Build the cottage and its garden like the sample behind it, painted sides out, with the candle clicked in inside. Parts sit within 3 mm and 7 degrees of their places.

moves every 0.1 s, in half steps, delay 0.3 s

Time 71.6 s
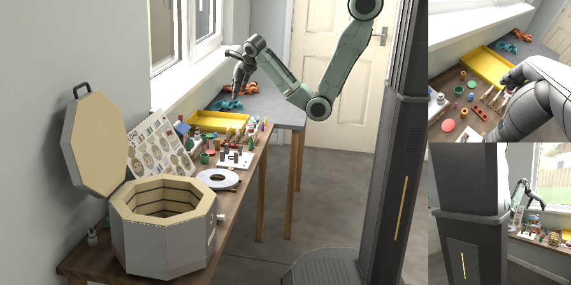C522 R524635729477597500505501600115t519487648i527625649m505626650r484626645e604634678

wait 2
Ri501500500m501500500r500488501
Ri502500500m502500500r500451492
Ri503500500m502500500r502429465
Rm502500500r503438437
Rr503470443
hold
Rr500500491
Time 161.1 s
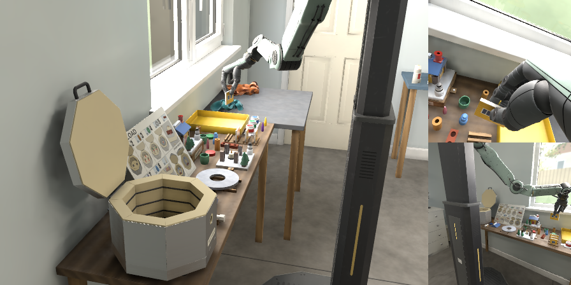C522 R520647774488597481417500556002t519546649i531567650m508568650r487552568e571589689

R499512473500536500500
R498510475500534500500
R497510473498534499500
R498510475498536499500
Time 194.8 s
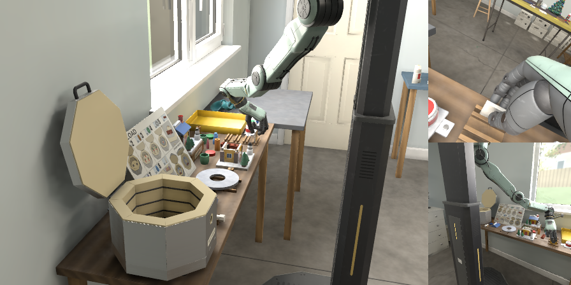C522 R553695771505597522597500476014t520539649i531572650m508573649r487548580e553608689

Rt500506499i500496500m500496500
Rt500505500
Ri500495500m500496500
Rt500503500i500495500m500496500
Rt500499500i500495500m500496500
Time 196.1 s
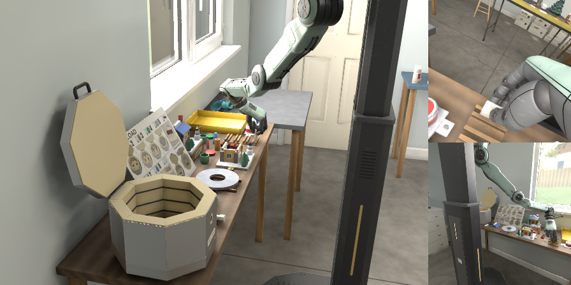C522 R553695771505597522597500476003t520546648i531567650m508567650r487549577e553608689

R489466482500480500500r500500497
R485472474500476500500r500501497
R483474467500470500500
R480480462501466498500r500501497
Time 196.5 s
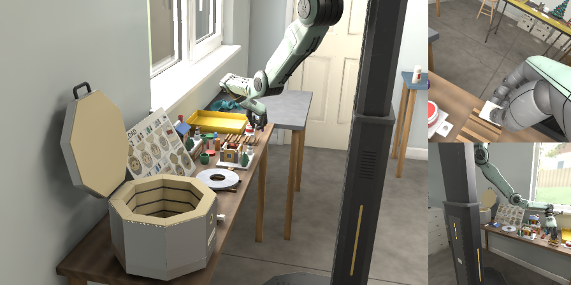C522 R552687770504598522598500481002t520545648i530567650m508567650r487549573e554613685

R477484462501464498500
R479486463500462500500
R477488465500462500500r500501498
R479490466500464500500
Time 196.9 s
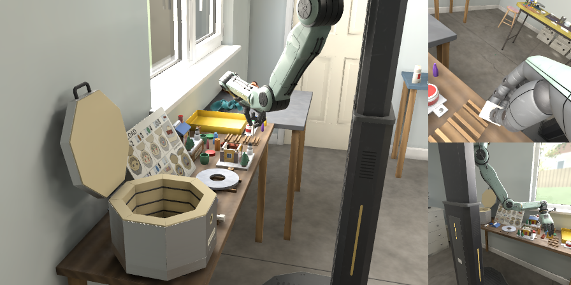C522 R548682763499597523600500505002t520545648i530567650m508567650r487550570e558623670

R480492467500464500500
R480492467500464500500
R480492467500464500500
R479492466500464500500
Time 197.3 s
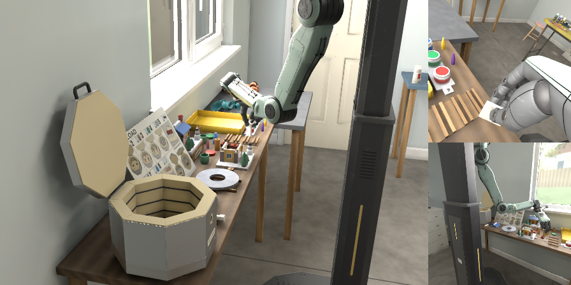C522 R543679755493597521594500533002t520545648i530567650m508567650r487551567e563630657

R479492466500464500500
R480492467502464501500
R480494467500464503500
R479494466499464502500
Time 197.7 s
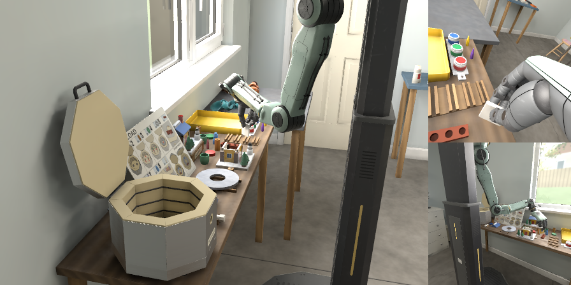C522 R538677747488598518582499558002t520545648i530567650m508567650r487551567e569635646

R477494465500464500500
R477496465500464500500
R477496462500464500500
R476498461500464500500
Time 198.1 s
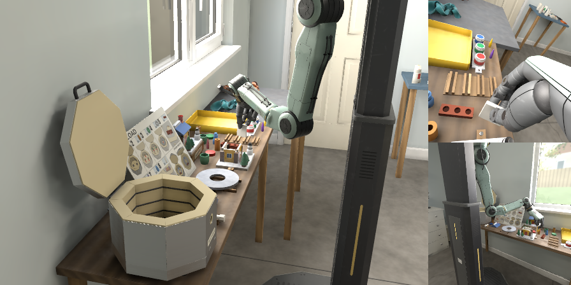C522 R533676740483597514563500578002t520545648i530567650m508567650r487551567e574637637

R476504461500466503500
R477510465500470503500
R485516477499480502500
R493518489499488502500
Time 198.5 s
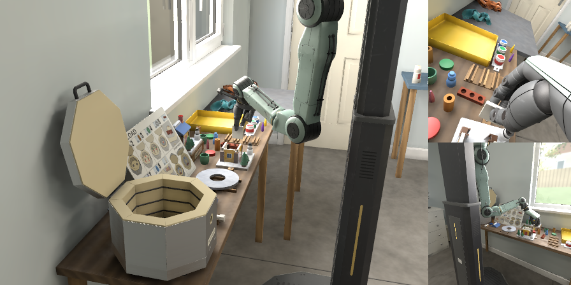C522 R528675731480598509539499592002t520545648i530567650m508567650r487551567e580638629

hold
R500504500
hold
hold
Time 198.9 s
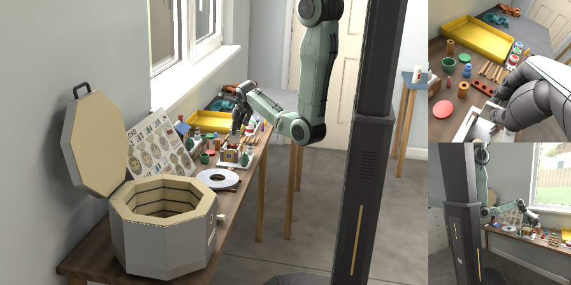C522 R525679727478597506526500597002t520545648i530567650m508567650r487551567e583638624

R498504499501502498500
R497508497504504498500
R497512497
R498514499
R500522500
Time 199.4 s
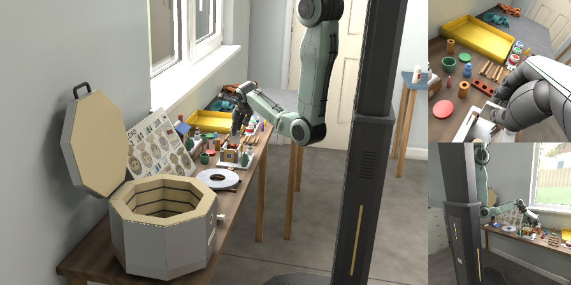C522 R525679727478597506526500596002t520545648i530567650m508567650r487551567e583638624

R500530500
R500538500
R500542500
R500534500
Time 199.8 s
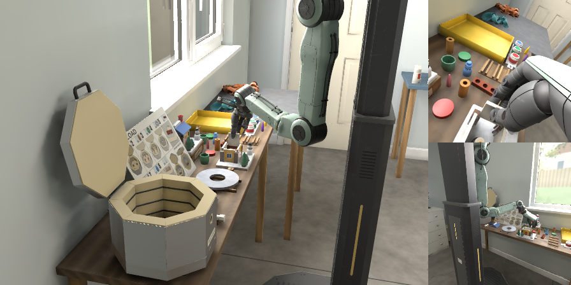C522 R524683726479597508527498596002t520546648i530567650m508567650r487551567e584638623

R502522501
R500510500
R500502500
hold
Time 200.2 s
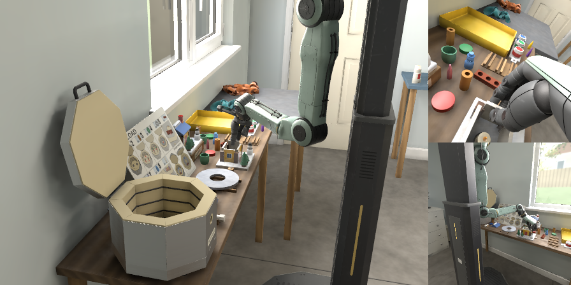C522 R524691726479597508527498596002t520545648i530567650m508567650r487551567e584638623

hold
Rt502509498i500495499m499495498r500501500
Rt501503499i500498499m500498499
Rt500499500i500501500m500501500r500499500
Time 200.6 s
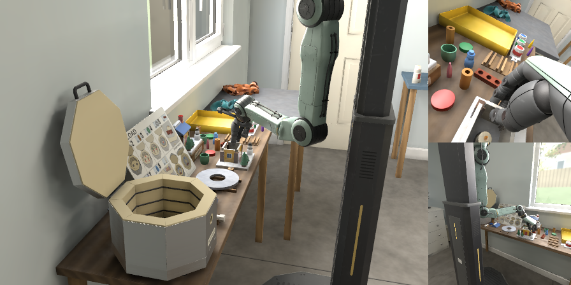C522 R524692727479597508527498596002t519545648i530566650m508567650r487551567e584638623

Rr500499500
Ri499501500m500501500
Rt500499500i500501500m500501500
Rt500497500i500503500m500503500
Rt500493500i500507500m500507500r500499504
Rt500492500i500508500m500508500r500499506
Rt500494500r500500508
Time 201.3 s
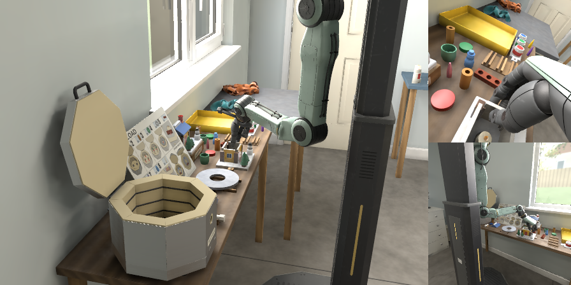C522 R524692727479597508527498596007t520543649i530568650m508569650r487550567e584638623

Rr500499507
Rr500499506
R500496500r500499504
R500478500
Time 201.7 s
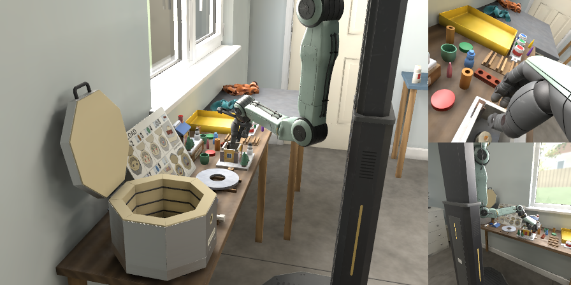C522 R524692727479597508527498596022t519535649i530576650m508577650r487550574e584638623

R500458500500498500500
R498442499500488497500
R500434497500478497500
R498434493500470497500
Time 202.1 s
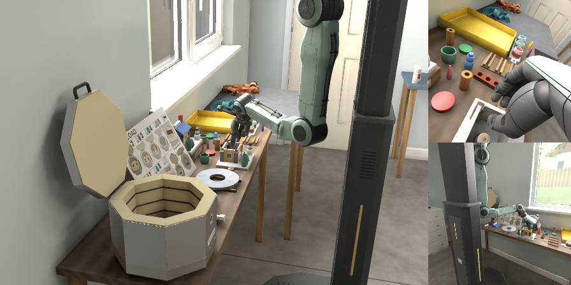C522 R524689727479597508527498596023t519535649i531577650m508577650r487548579e584638623

R495436488501464496500
R493440481501462496500
R491446474501464496500
R489454467501464496500
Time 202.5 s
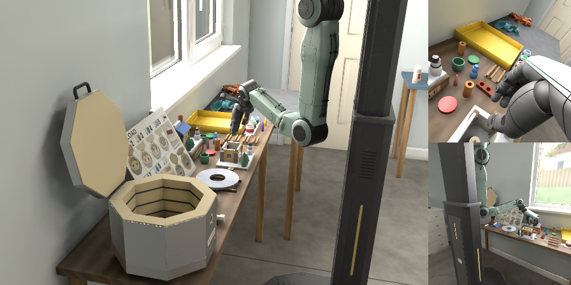C522 R524675725480598504509497600023t519535649i531577650m508577650r487549579e584638622

R489462461501464496500
R487470457501464496500
R485478453501462496500
R485484453501462496500
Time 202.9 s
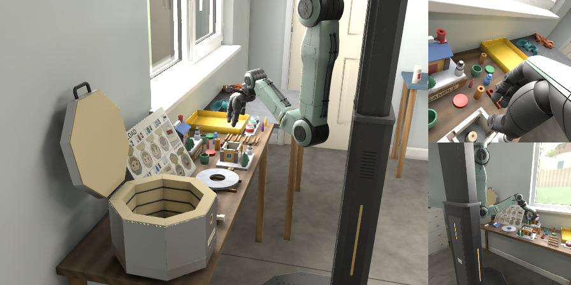C522 R522663719483599501481496598023t519535649i531577650m508577650r487549579e585638621

R485488453500464497500
R484492452501464498500
R485498450503464497500
R486500451503464497500
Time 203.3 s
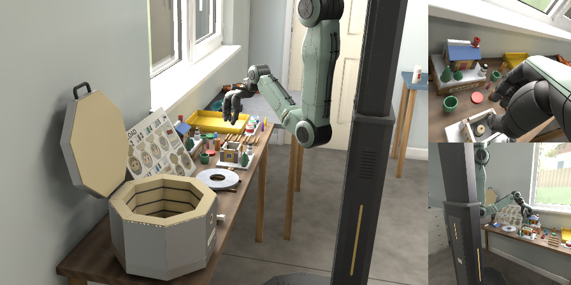C522 R519659708487599498454495588023t519535649i531577650m508577650r487549579e587638618

R485502453501464498500
R485504453501464498500
R487506454504464498500
R487508454504464498500
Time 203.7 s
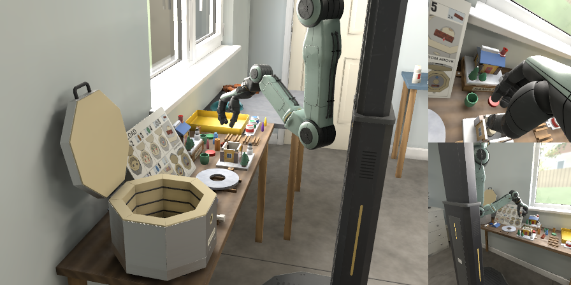C522 R516658697490599497431495572023t519535649i531577650m508577650r487549579e589638615

R487510454503462500500
R487510454503462500500
R485510456503464500500
R487510457503464500500
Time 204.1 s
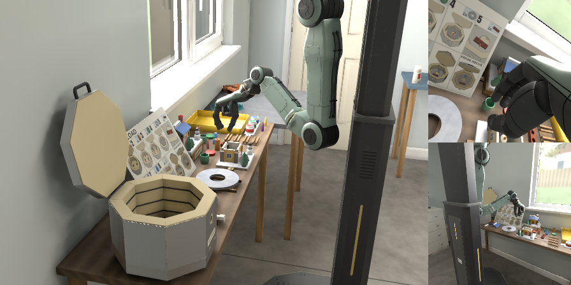C522 R513659687492600498414494550023t519535649i531577650m508577650r487549579e591637612

R488512456503464500500
R488512456503464500500
R487514457503464500500
R487514457504464501500
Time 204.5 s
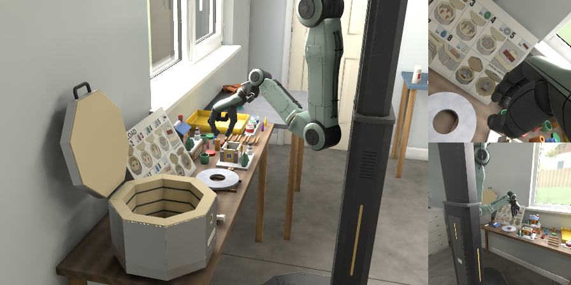C522 R510662677493600499403494523023t519535649i531577650m508577650r487549579e593637611

R488514456503464503500
R488516456503464503500
R488516456503464503500
R488516456502464501500
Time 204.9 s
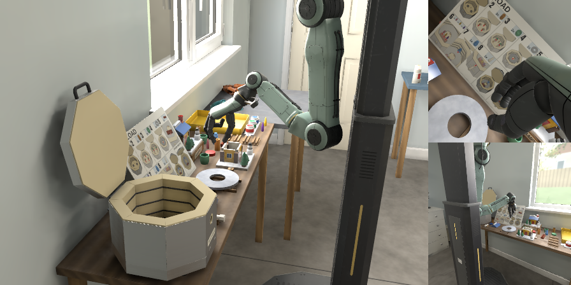C522 R507665668493600501400493495023t519535649i531577650m508577650r487549579e594637611

R487516457503464503500
R487518457503464503500
R488518456503464503500
R488518456503464503500
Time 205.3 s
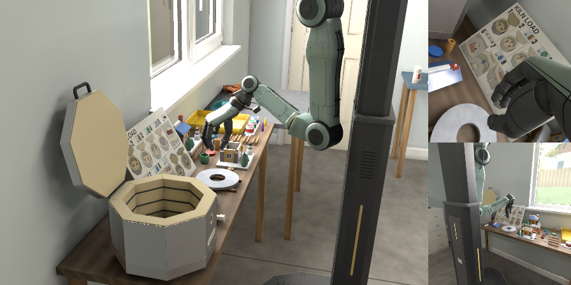C522 R504668658491600502406492468023t519535649i531577650m508577650r487549579e594637612

R487518454502462504500
R487520454502462504500
R487522454502464504500
R488522453500464503500
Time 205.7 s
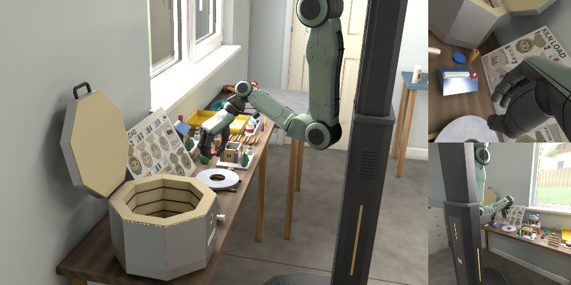C522 R501673648489599502419492442023t519535649i531577650m508577650r487549579e594637615

R488522453500464503500
R486524451500464506500
R485526450500464506500
R486528449500464506500
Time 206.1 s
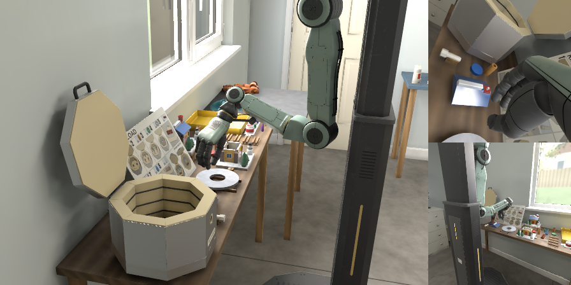C522 R498677637486599500439492422023t519535649i531577650m508577650r487549579e592638618

R486530449499464504500
R485532450499466504500
R487532454499468504500
R492530467499476504500
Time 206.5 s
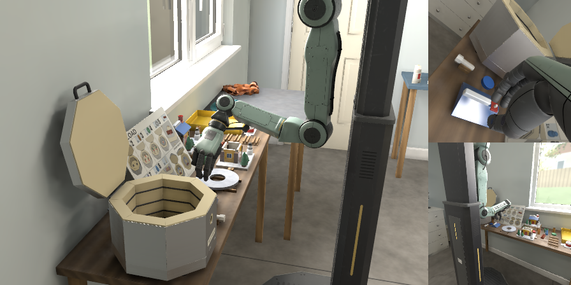C522 R495684626483598497463491408023t519535649i531577650m508577650r487549579e589638621

R496524483499486502500
R498512493
hold
hold
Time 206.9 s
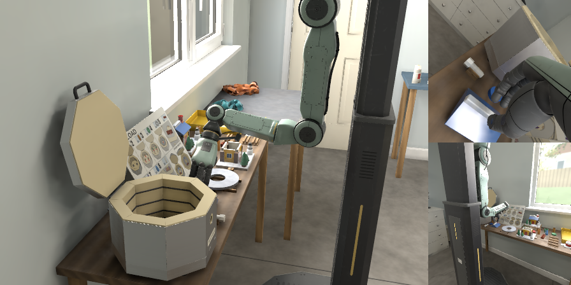C522 R492691617481598493484490402023t519535649i531577650m508577650r487549579e585638623

hold
R499512502
R499526502
R500528500
R501522498
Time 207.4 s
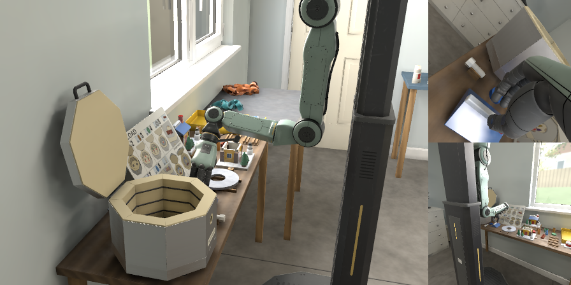C522 R492691616481598492485490402023t519535649i531577650m508577650r487549579e584638624

R500514500
hold
hold
hold
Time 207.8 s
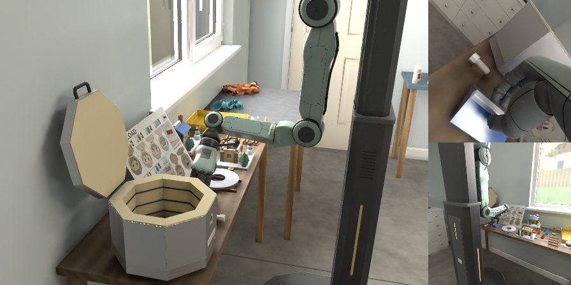C522 R492697616482598492485489402023t519535649i531577650m508577650r487549579e583638624

Rt500504500i500496500m500497500
Rt500505500i500494500m500495500
Rt500505500i500494500
Rt500505500i500494500m500495500
Rt500504500m500495500
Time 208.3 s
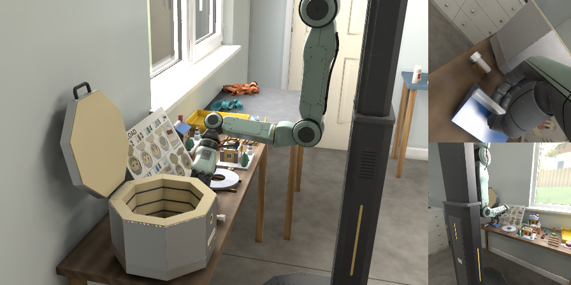C522 R492697616481598492485490402020t520537649i531575650m508576650r487549579e583638624

Rt500499500i500499499m500495500
Rt500503499i500497499m500499499
Rt501509497i499495498m499498498r500500498
Rt501514496i499493498m499497498r500500496
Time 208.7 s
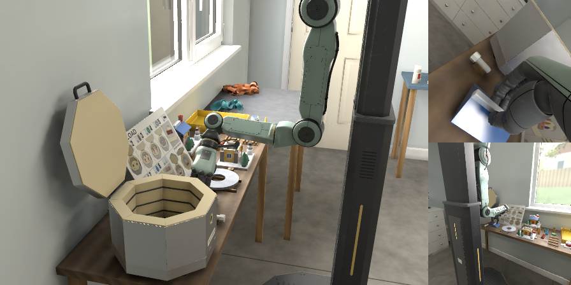C522 R492697616481598492485489402011t519540649i531570651m509571650r487549579e583638624

Rt501514496i499493498m499495498
R502488501r500500496
R503470508500504500500r500500497
R508462528500512500500r500500497
R516462556500524500500r500501497
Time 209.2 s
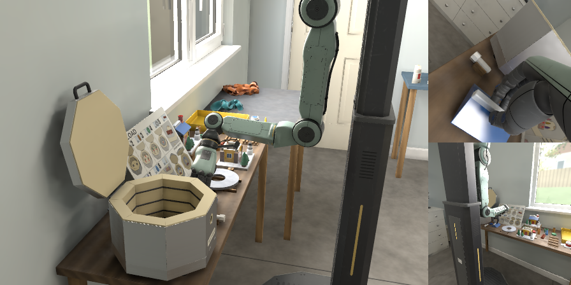C522 R492698616482598492484490402010t519541648i531569650m508570650r487549576e583638624

R523466572500532500500
R526472577500534500500t502513496r500501497
R523478578502534501500
R521482574501536498500r500501497
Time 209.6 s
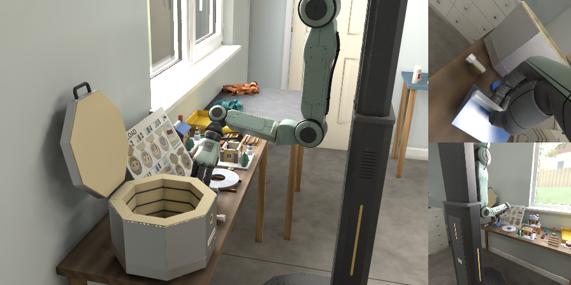C522 R494690623481598494475489404010t519541649i531569650m508570650r487549572e586638622

R520484569501536498500
R521484568503536500500
R519484567503536500500r499501499
R519486567501536498500
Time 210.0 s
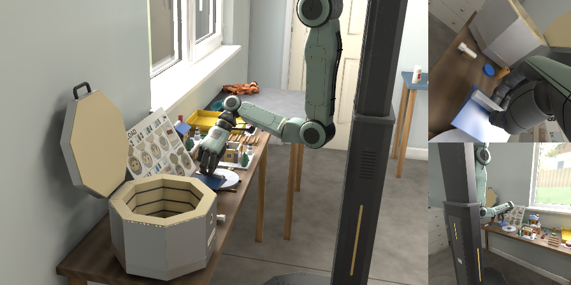C522 R499685640480598499451489414010t519541648i531569650m508570650r487550569e590638618

R518486565501536498500
R518488565501536498500
R518488565501536498500
R519488564503536500500
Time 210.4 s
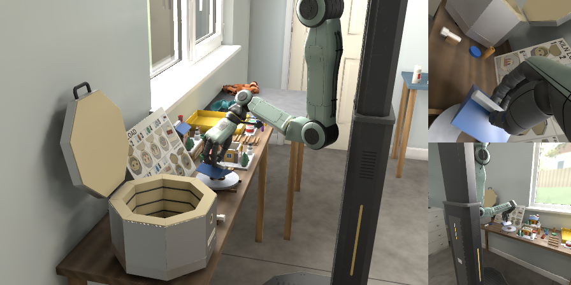C522 R504682655480598504429489430010t519541648i531569650m508570650r486551567e591637615

R519488564503536500500
R518488565501534498500
R516488567500534500500
R518488568502536501500
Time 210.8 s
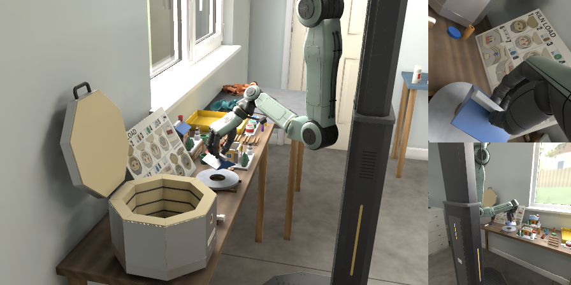C522 R508679669482598510413489452010t519541648i531569650m508570650r486551567e591637613

R520488569503536500500
R521488571501536498500
R521490574501536498500
R521492576501536498500
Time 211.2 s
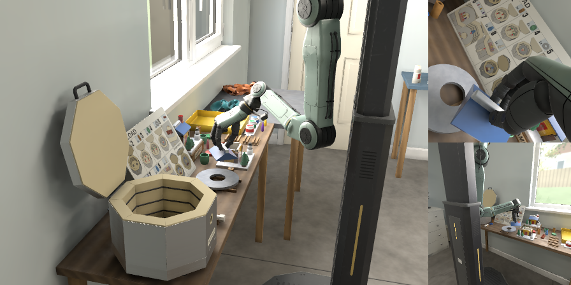C522 R512677684485598513403489477010t519541648i531569650m508570650r486551567e589637614

R522494579501534498500
R522498579503532500500
R518506565503526500500
R512514542501516498500
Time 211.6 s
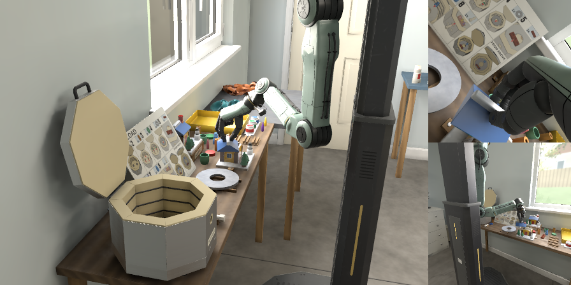C522 R517675701490598517401489504010t519541648i531569650m508570650r486551567e586638617

R504514520501508498500
hold
R500502500
hold
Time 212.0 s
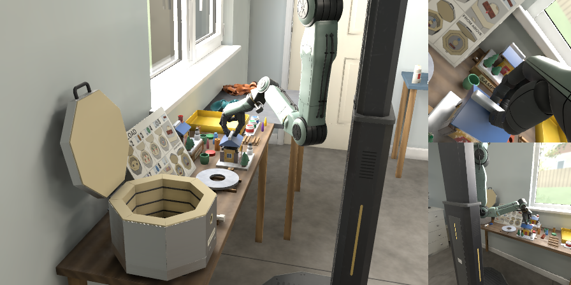C522 R521676715494598518403490523010t519541648i531569650m508570650r486551567e584638622

Ri498492497
R498500499499502502500
R498504499500506503500
R501508498500506503500
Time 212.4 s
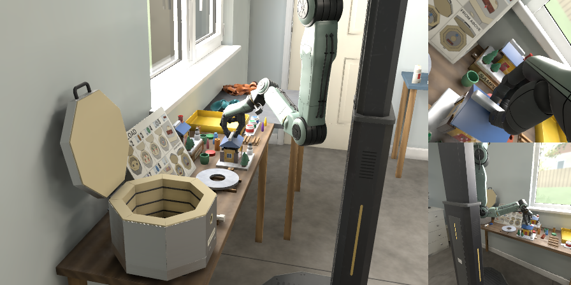C522 R522677715494598519403490524010t519541648i531569650m508570650r486551567e584638622

R501510498499504502500
R500510500
R498512499
R498510499
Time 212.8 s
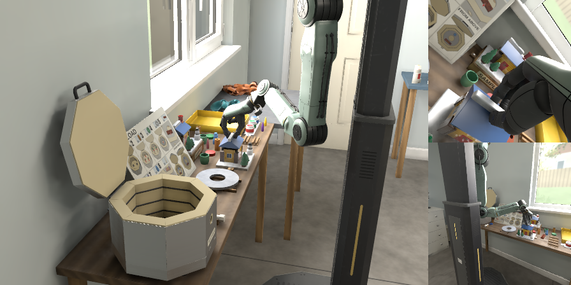C522 R521678715494598519404488527009t519541648i531569650m508570650r486551567e584638621

hold
hold
Rt502510497i499495498m500496498
Rt501503499i500498499m500499499
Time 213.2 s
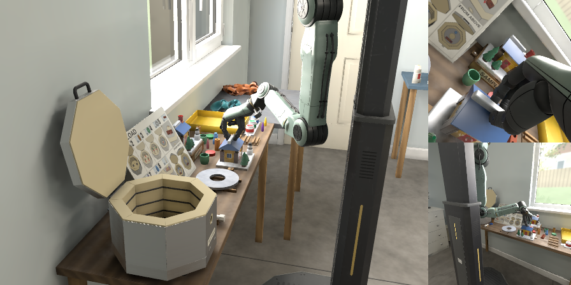C522 R521681715493598519405488528009t519541648i531569650m508570650r486551567e584638621

Rt500499500i500501500m500501500
hold
Rt500499500i500501500m500501500
Rt500499500i500501500m500501500
Rt500497500i500503500m500503500
Rt500493500i500508500m500506500r500499503
Rt501493500i500509500m500507500r500499506
Rr500499507
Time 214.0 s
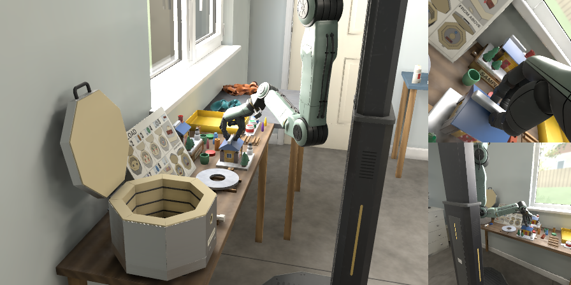C522 R521681715493598519405488528013t519539649i531571650m508572650r486551567e584638621

Rm500503500r501499507
Rr501499506
R500498500r501498505
R500480500r500499503
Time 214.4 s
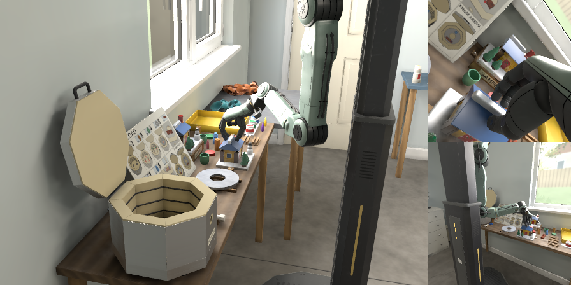C522 R521681715493598519405488528028t519532649i531579650m508579650r486550573e584638621

R498460496
R487454473499496502500
R470460446497490500500
R457472427496486499500
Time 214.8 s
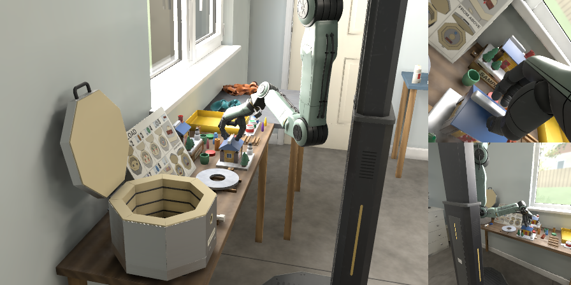C522 R521679715493598519405488528030t520532649i531580650m508580650r487548579e584638621

R451484416496486499500
R448490410494484500500
R448492410494482500500
R449494409494482500500
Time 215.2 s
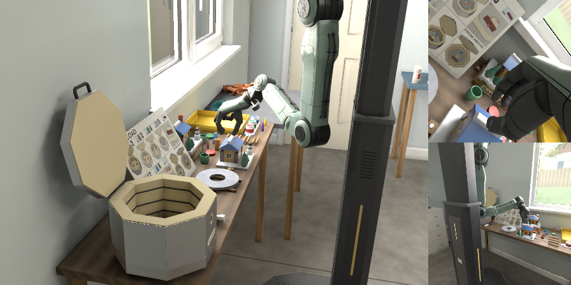C522 R515671705492598517403489522030t520532649i531580650m508580650r487548579e586638618

R449494409493482502500
R448494410493480502500
R448496410494480500500
R448498410493480499500
